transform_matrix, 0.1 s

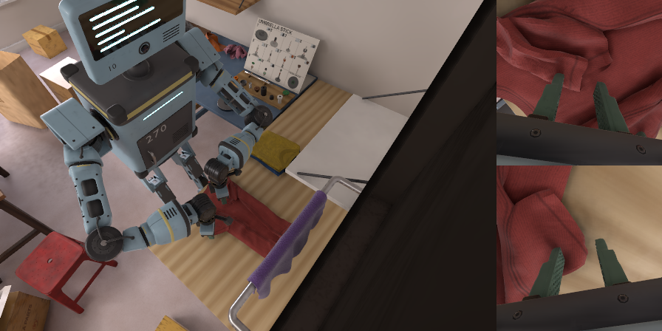R 397 -132 809, 1 -1 -100, 63 -77 1, 40. L 330 8 813, 1 0 -100, 82 -57 1, 38. Base. Camera 813 -345 1854, -39 43 -81, 77 63 -4
right matrix: 0.773 0.634 0.005 0.397 0.634 -0.773 -0.007 -0.132 -0.001 0.009 -1.000 0.809; gripper: 0.040
left matrix: 0.574 0.819 0.006 0.330 0.819 -0.574 -0.001 0.008 0.002 0.005 -1.000 0.813; gripper: 0.038
base: 0.000 0.000 0.000

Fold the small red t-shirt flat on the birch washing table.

right matrix: 0.773 0.635 0.005 0.397 0.635 -0.773 -0.007 -0.132 -0.001 0.009 -1.000 0.806
left matrix: 0.574 0.819 0.006 0.330 0.819 -0.574 -0.002 0.008 0.002 0.006 -1.000 0.811
